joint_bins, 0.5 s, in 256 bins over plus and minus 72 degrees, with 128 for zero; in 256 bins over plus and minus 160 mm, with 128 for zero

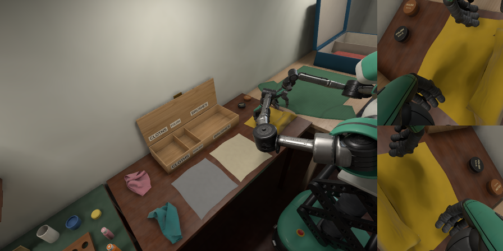R joints 56 39 -44 94 56 -92 10, 527 -192 873, -34 -17 -93, 83 42 -38, 38, tips 15 21 125, 21 73 125, 4 74 125, -12 74 122, -28 76 109. L joints 83 21 -80 85 68 -82 37, 512 4 871, -36 17 -92, -83 39 40, 38, tips 15 -21 124, 21 -73 125, 4 -74 125, -13 -74 122, -28 -75 109. Torso joints 236. Base. Camera 17 835 1692, 66 -39 -65, -61 -78 -15

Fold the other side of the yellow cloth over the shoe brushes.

124 135 135 138 129 135 129 131 128 123 128 128 133 128 128 133 128 128 132 128 128 134 128 130 137 129 140 123 135 133 132 128 133 128 128 124 128 128 123 128 128 123 128 128 122 128 128 128 128 128
